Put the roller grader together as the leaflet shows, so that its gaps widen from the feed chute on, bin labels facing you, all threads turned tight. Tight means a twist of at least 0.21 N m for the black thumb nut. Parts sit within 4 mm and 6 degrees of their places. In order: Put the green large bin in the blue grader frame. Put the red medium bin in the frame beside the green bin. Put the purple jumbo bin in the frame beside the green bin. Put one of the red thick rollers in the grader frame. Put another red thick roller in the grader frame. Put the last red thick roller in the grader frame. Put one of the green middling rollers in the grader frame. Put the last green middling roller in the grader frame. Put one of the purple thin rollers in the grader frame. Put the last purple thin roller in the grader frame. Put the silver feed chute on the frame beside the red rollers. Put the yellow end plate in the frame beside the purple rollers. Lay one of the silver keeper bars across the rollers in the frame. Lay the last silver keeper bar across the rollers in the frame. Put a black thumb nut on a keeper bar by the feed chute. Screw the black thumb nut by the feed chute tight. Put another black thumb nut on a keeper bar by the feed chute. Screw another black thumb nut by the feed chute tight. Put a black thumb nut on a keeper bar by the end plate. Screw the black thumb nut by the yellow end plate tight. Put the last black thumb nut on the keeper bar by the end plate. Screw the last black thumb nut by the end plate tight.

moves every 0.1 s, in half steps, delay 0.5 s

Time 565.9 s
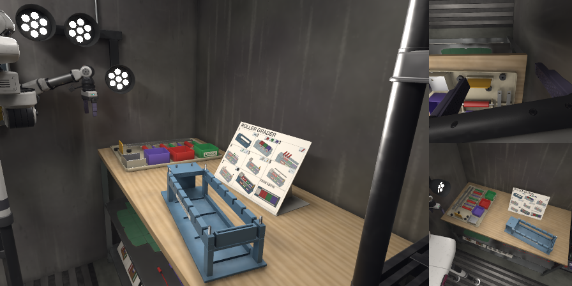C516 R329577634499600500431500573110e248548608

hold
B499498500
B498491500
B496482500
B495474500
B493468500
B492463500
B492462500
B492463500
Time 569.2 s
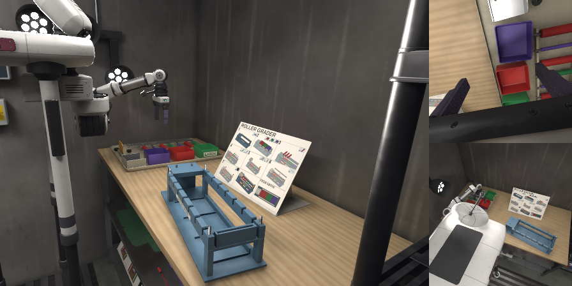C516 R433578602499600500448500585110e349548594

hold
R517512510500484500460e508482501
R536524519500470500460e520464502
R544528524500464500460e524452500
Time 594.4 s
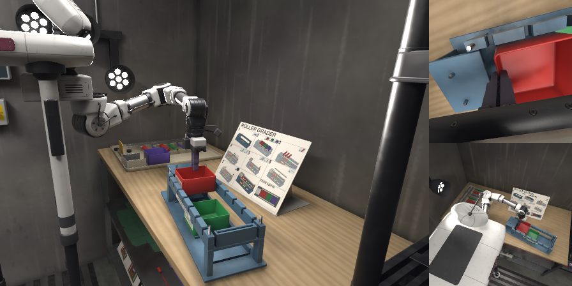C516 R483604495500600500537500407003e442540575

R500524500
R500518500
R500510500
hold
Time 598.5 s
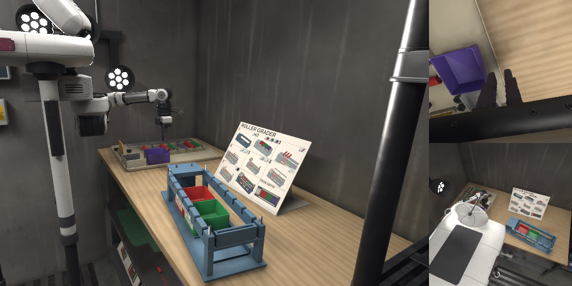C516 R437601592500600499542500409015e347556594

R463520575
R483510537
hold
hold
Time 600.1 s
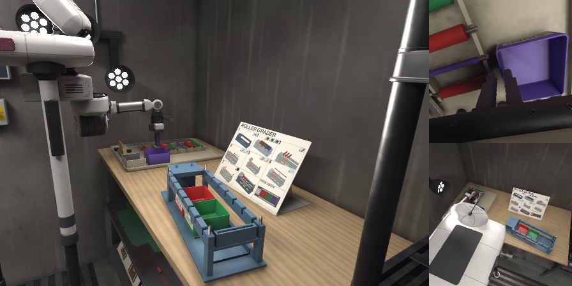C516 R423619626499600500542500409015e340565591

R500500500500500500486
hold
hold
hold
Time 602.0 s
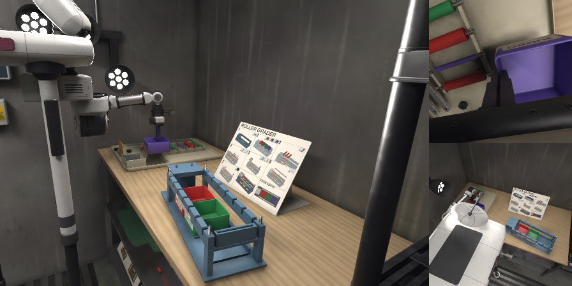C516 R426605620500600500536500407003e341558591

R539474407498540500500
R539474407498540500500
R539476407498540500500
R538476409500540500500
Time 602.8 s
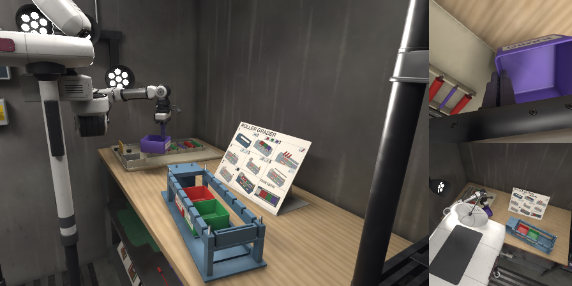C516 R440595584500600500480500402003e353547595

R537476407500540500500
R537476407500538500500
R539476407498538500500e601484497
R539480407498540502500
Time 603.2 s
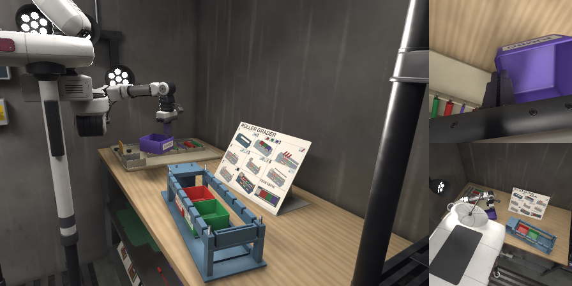C516 R448589564500600500452500412003e367543598

R538484409498540500500
R539486407500540500500
R537486407500540500500
R539490407500540500500
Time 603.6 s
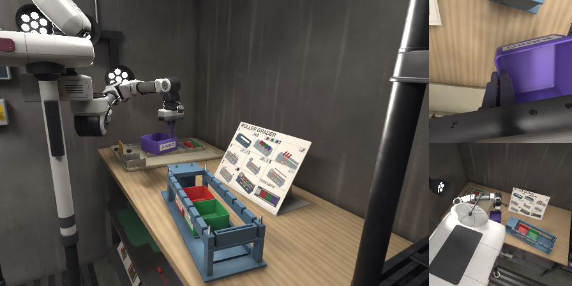C516 R456584545500600501430500429003e387538598

R539492407498540500500
R539494405498540500500
R537498405498540500500
R539500405500540500500
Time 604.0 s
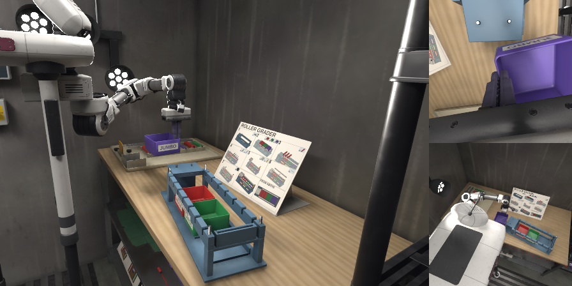C516 R464581526499600500412500453003e409534593

R539502405500540500500
R539504405500540500500
R537506405498540500500
R537508405498540500500
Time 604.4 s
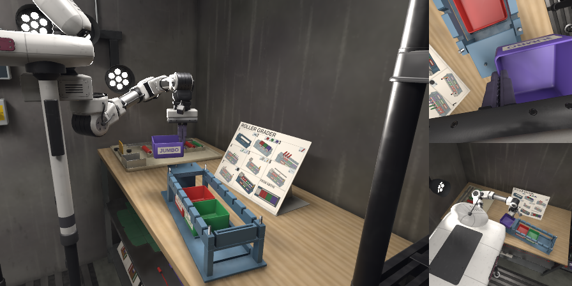C516 R472580506499600500402499480003e430532582

R537510405500538500500
R539510405500538500500e562516413
R539508405498540500500e556520413
R539510407498540500500
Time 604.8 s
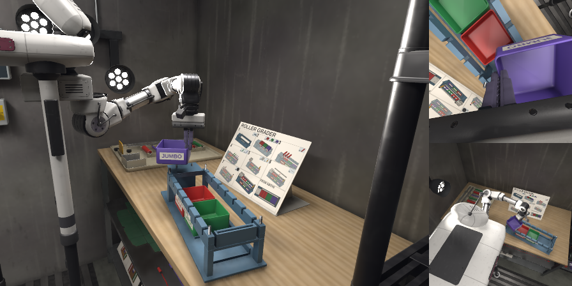C516 R480580486499600500400499509003e448532567

R539510407500540498500
R539510405500540498500
R537510405498540500500
R539510407498538500500
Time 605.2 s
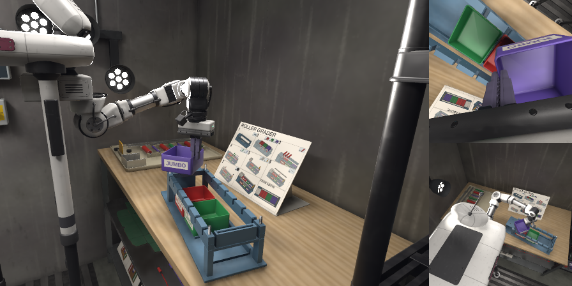C516 R487582466499600500407499537003e461535549

R539510407500538500500
R539510405500540500500
R539510405500540500500
R539510407498540498500
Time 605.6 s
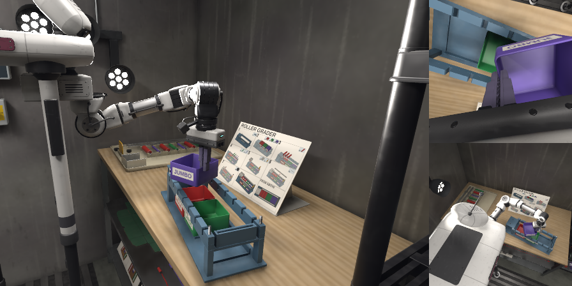C516 R495584446499600500422499563003e468538529

R536510413498536498500
R523506446498524500500
R510502481
R504500502500500498500
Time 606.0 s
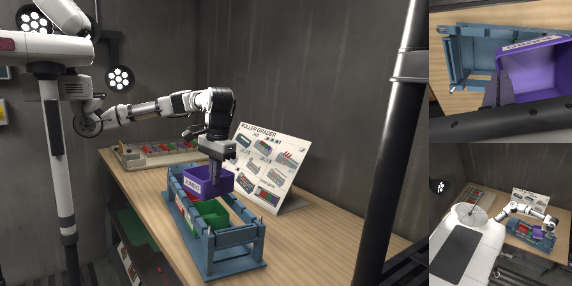C516 R503587426499600500443499582003e471541506

hold
hold
R496508498
R494516495502500502500
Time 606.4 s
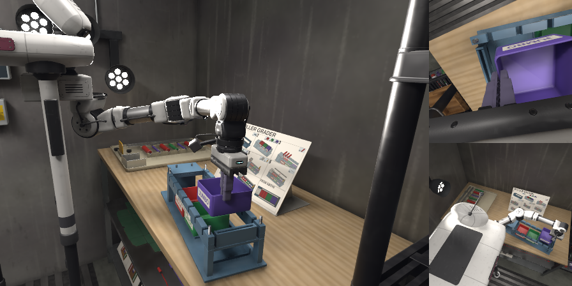C516 R509588411499600500462500593003e469543491

R492522495
R494522495
R496522498
R500524500500502500500
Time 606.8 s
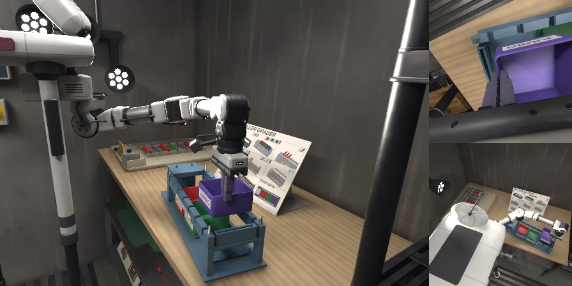C516 R509588411500600500462500592003e469543492

R500532500
R500544500500500500500
R500552500
R500554502
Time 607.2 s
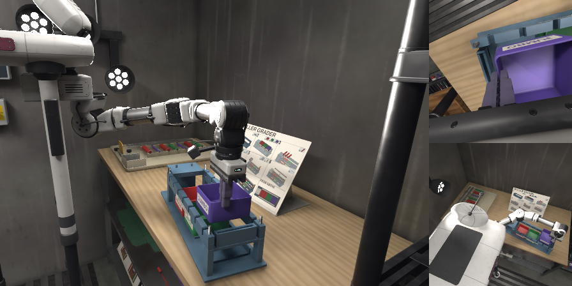C516 R508593410499600500462499592003e470545491

R500554500
R500554500
R500554500
R500550500
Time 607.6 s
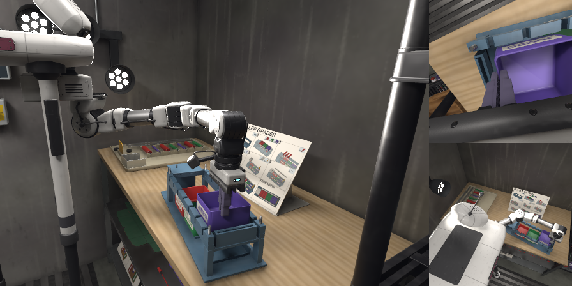C516 R508601410499600500463499593003e470549492

R500536500
R498524500
R500518500
R500516500
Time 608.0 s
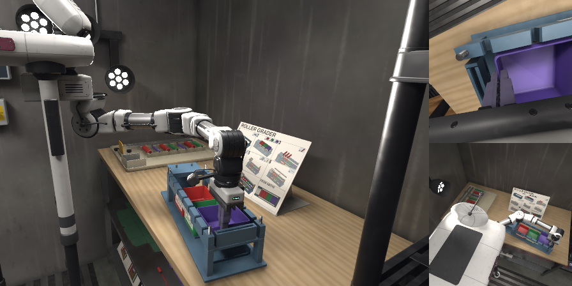C516 R508612411499600500463499593003e471555493

hold
hold
hold
R500504500500500502510
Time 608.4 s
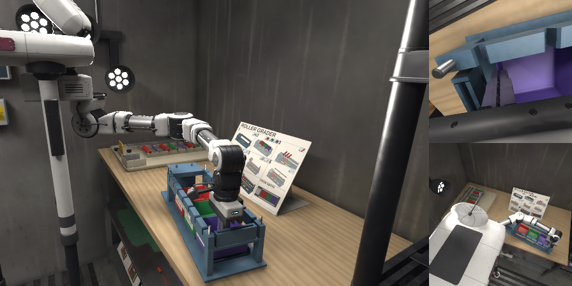C516 R508620411499600500463499593003e471558493

R500504500500500502508
hold
hold
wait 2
R498478500
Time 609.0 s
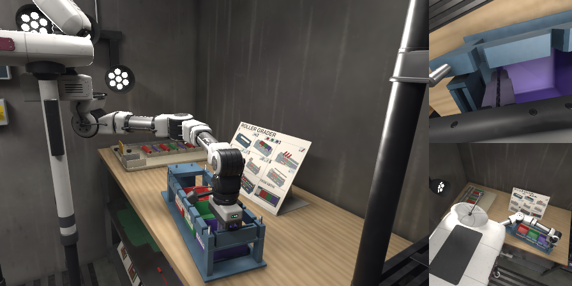C516 R508621411499600500463499593003e471558493

R500444500
R500414500
R500406500
R497412510500498500531
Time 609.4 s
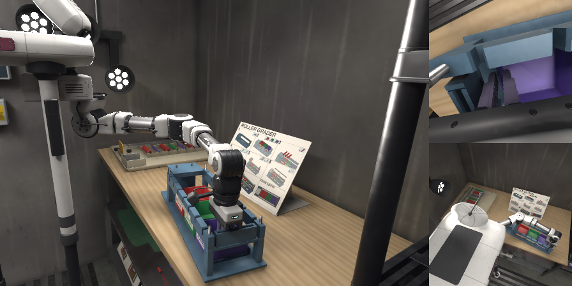C516 R508622411499600500463499593011e471559493

R491426529500496500500
R483446557498490500500
R472472582498484502500
R467492599498480502500
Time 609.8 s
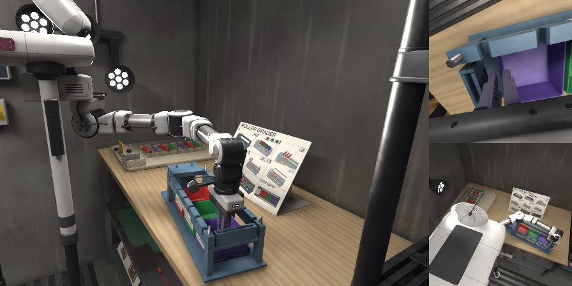C516 R508609411499600500463499593011e471551492

R464500605498478504500
R464500607498478504500e489506618
R464500609500480504500
R464500609500480502500
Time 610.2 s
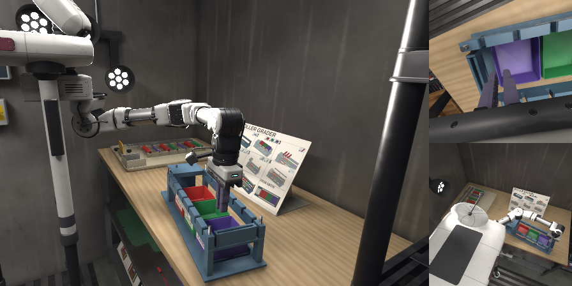C516 R505595419499600499458500591011e472545505

R464500607498478502500
R464502607498478504500
R464502609498480504500
R464500609498480504500
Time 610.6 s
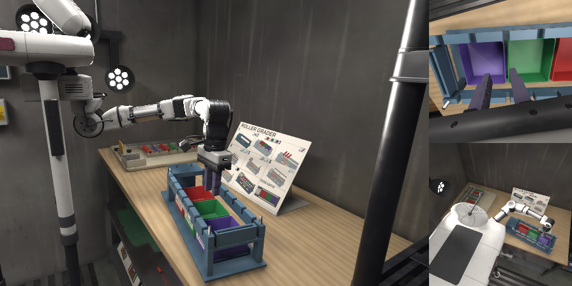C516 R498595440498600497445501583042e470545530

R464500609500478504500
R464500607500478504500
R464502607498480504500
R464502609498480502500
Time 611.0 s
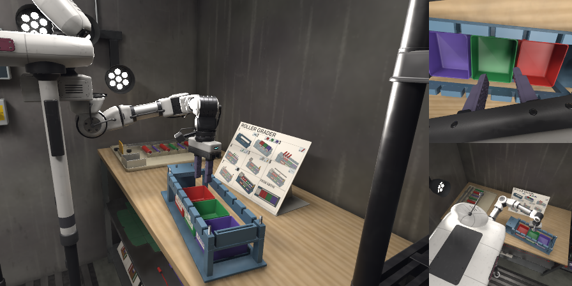C516 R490595463497600495433501574042e461546554

R464500609498478502500
R462500607500478504500
R464502607500480504500
R464504609500480502500
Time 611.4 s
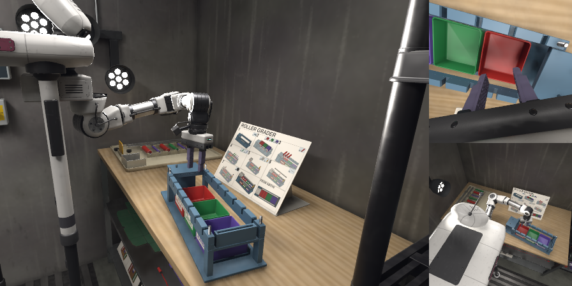C516 R483595485496600493422501563042e446547574

R464504609498480502500
R462506607498480504500
R464508607498478504500
R464508607498478502500
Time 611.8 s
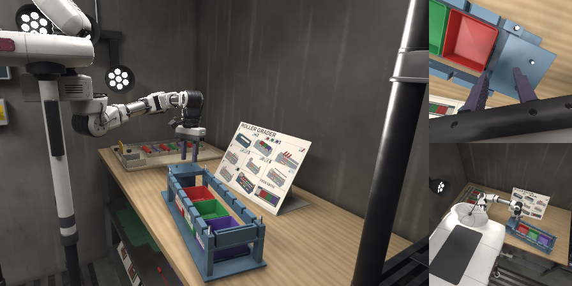C516 R475595508495599491413501550042e426550590

R464508607498480500500
R464510607500480500500
R464512605498480500500e400500501
R464514605498480500500e402486495
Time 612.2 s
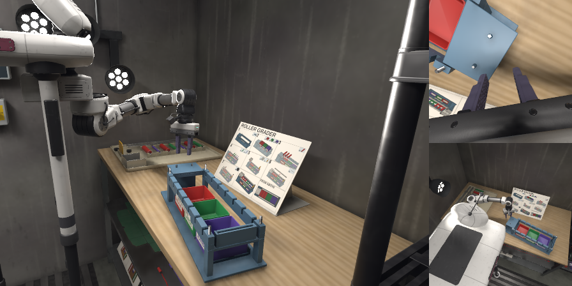C516 R467596530495599488407500537042e402554599

R464514605498478500500e417492490
R464516605498478502500
R466516605498480500500
R464516607498480500500
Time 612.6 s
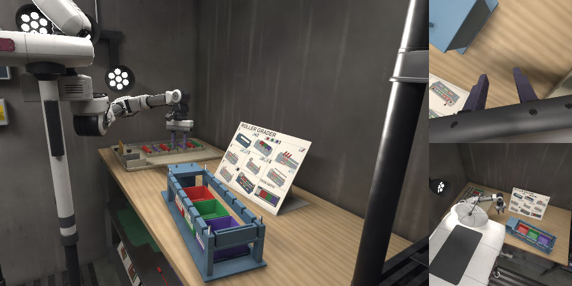C516 R460598553497599486403501522042e380558601

R464516607498480500500
R464516605498478500500
R466518605498478500500
R464518605498480500500
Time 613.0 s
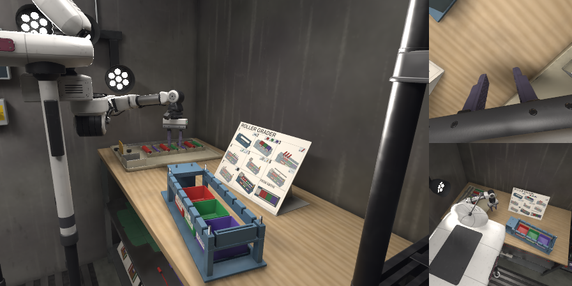C516 R453601575500599483400501507042e364558599

R464516605498480500500
R466516605498480500500
R466516605498480500500
R466518603498480500500
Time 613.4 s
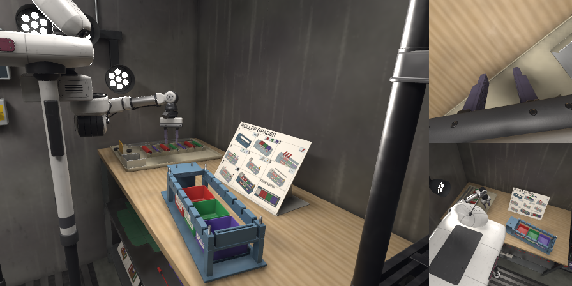C516 R446604597503598481400501492042e355561597

R466518603498478500500
R466518603498478500500
R466516605498480500500
R468518606498480500500
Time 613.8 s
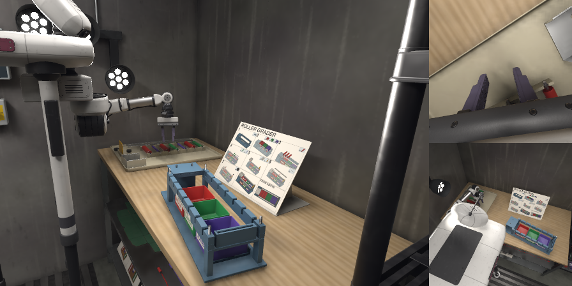C516 R439608620506598480403501477042e353563596

R468518606498480500500
R475514580498484500500
R488506539
R499502510
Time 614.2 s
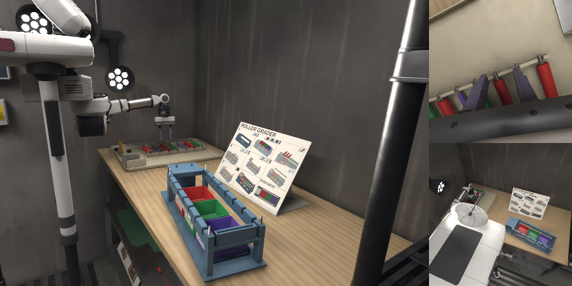C516 R431612642509597479407501462042e357563598

hold
hold
R506520499
R510540497
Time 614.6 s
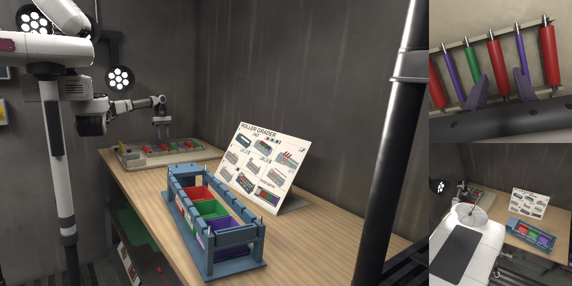C516 R425614661512597478413500451042e366563600

R511548495
R509542495
R507538495
R505534494
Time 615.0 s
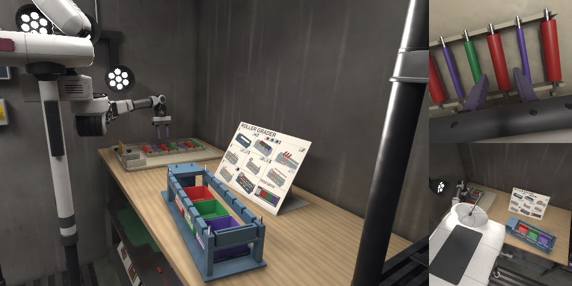C516 R425615661512597479413500451042e366564600

R505532492
R505528492
R502518496
hold
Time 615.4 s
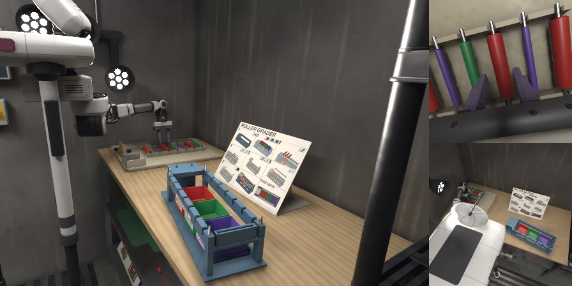C516 R427624660512597478413500451042e367568600

hold
R500500500500500502460
hold
hold
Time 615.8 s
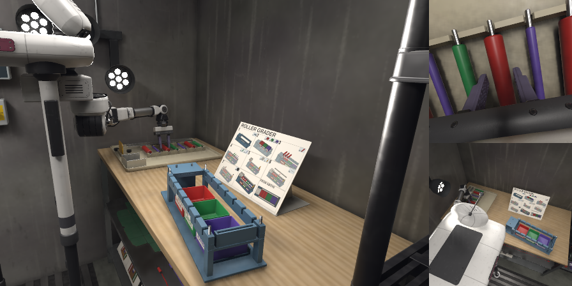C516 R428630658512597479413500451042e366571599

hold
hold
hold
hold
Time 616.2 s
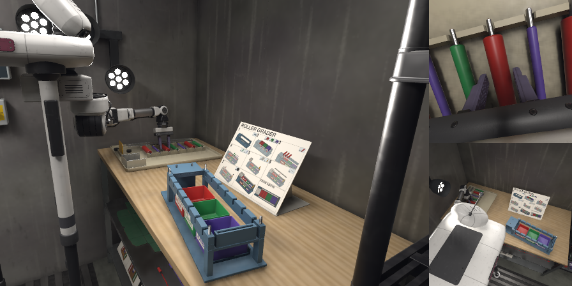C516 R428631658511597479413499451042e367571599

hold
Re498490500
R502498500e498474500
Re498460502
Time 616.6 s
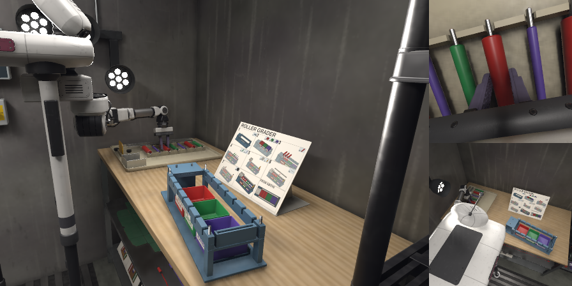C516 R428631658511597478413499451029e367571599

Re500454502
R502500500e504444502
Re508424503
R502498500
R502500500500500498500
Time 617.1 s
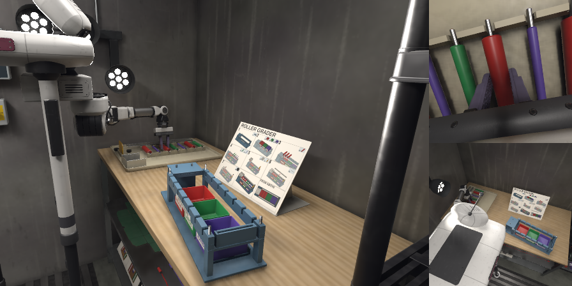C516 R428631658511597479413499451029e366568600

hold
hold
R502462500
R502428500e500434496
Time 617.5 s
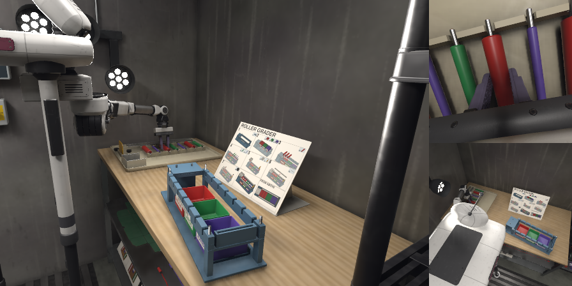C516 R428631658511597478413499451029e367561600

R507414493e500428496
R509428485502498500500
R514452483506490499500
R515472485510482497500
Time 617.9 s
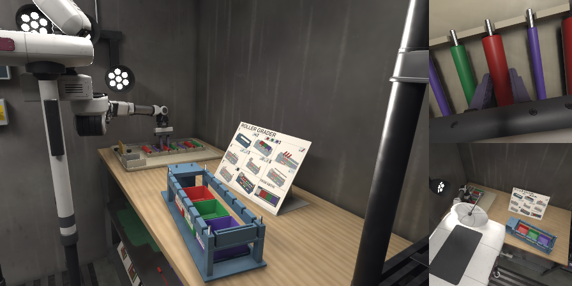C516 R428629658512597479413500451029e367560600

R520480482514474495500
R524480476519470494500
R527480470519468492500
R529480469519468492500
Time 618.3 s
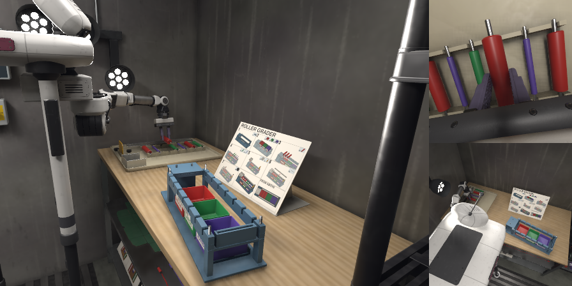C516 R430614656513597481414501449029e364548598

R531482467519468494500
R531482467519468494500
R529482467519468492500e486460481
R527480466519468492500e487474485
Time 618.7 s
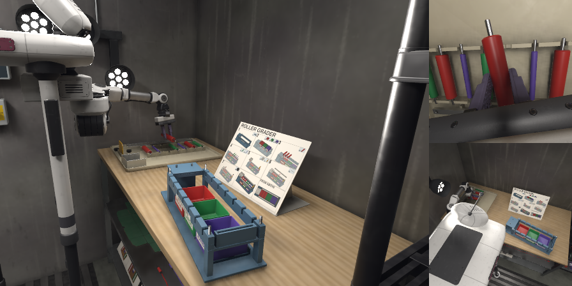C516 R435611651519598497427512433029e355541595

R527480466519468494500e491486491
R527480468519468494500e496490496
R529478467519468492500e502494498
R527480466517468491500e510500503
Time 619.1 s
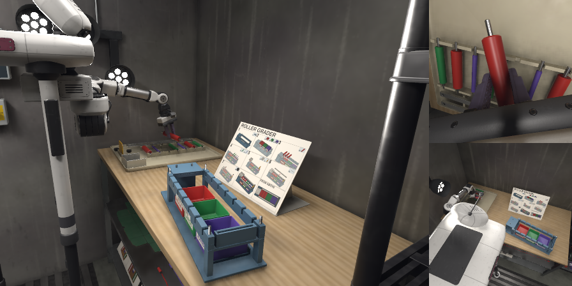C516 R441607644523596515445526420029e351532590

R527480466517468493500e513504507
R527480466519468494500e521508512
R525480466519468494500e527516516
R525478464519468492500e535516517
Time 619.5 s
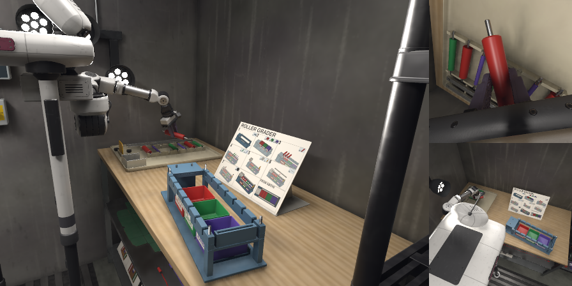C516 R447603637522592534466540415029e350529589

R525480464519468492500e545508516
R525480464519468494500e554510519
R525478466519468494500e560514520
R523480464519468494500e567508516
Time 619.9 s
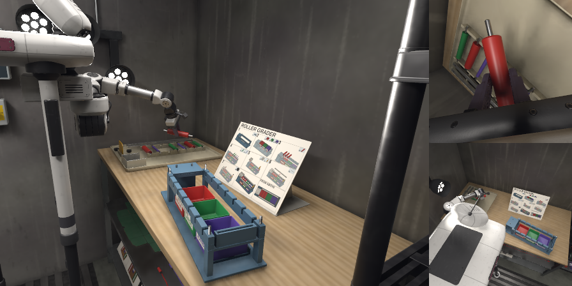C516 R452599630517585550487552415029e354531591

R523482464519468494500e575498511
R523480466519470494500
R514488477512480495500
R505494490
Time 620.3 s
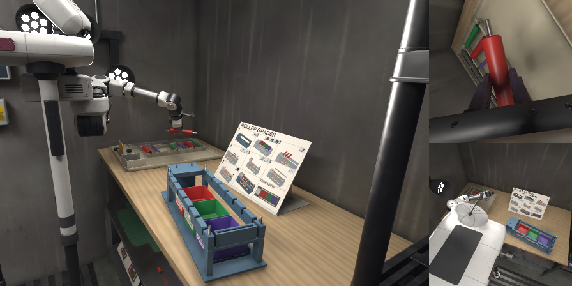C516 R458595623508577564509563423029e365533595

hold
hold
hold
B499498500
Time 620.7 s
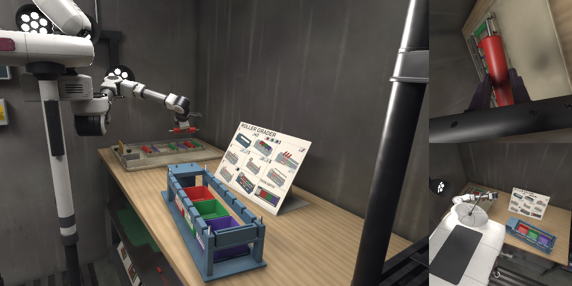C516 R462591616497568573526571435029e378533597

B497495500
B495491500
B494486500
B493482500
B491479499
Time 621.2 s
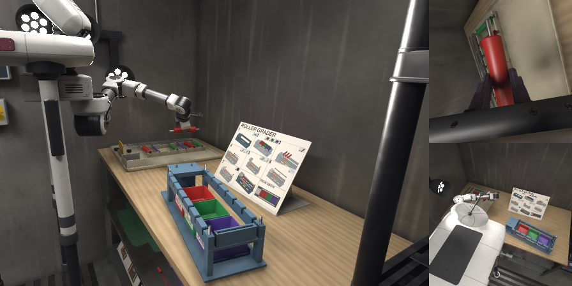C516 R462591616497568573527571435029e378533596

B489476499
B487472499
B486468500
B485466500
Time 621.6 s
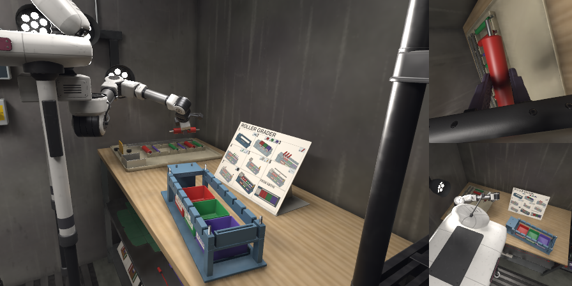C516 R462591611497568573527571435029e379533591

B484463499
B483461499
B482459499
B481458499
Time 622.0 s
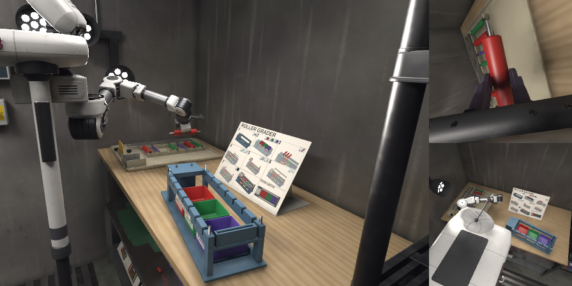C516 R464591599497568573527571435029e381533578

B480456499
B480455499
B480454499
B480454499
